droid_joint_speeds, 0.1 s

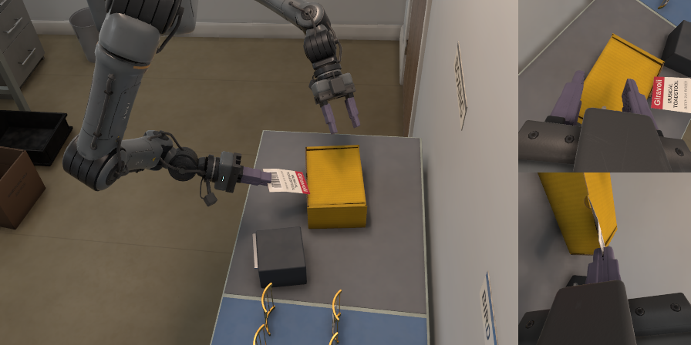R joints -31 14 -61 80 69 15 -65, 190 -109 133, 95 -4 -31, 31 -1 95, 0. L joints 14 30 -50 98 -39 -21 27, 395 -13 205, 22 -71 -67, -95 -30 0, 50. Torso joints 658. Base. Camera 251 -1068 1142, -6 70 -72, 100 -1 -9

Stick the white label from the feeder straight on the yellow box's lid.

[-0.07, 0.20, -0.09, 0.52, 0.03, -0.16, -0.29, 1.00, 0.06, -0.17, -0.07, -0.36, 0.11, 0.12, -0.20, 0.76, 0.000, 0.000, 0.000, 0.00]
